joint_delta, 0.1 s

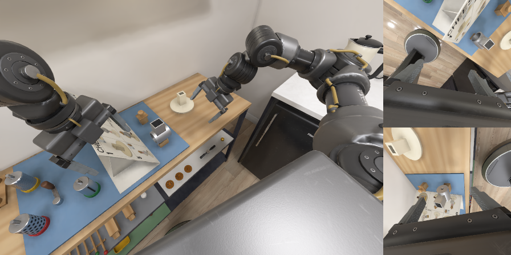R joints 81 61 -68 125 -74 0 44, 491 -268 218, 29 42 -86, -88 -24 -42, 110. L joints 147 13 -125 130 -29 25 -113, 374 59 326, 2 -20 -98, 61 -78 17, 110. Torso joints 740. Base. Camera 119 -35 631, 57 -28 -77, -45 -90 0

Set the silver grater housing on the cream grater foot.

R593409406507501479456500 L501501501500500502501500 T499 B500500500
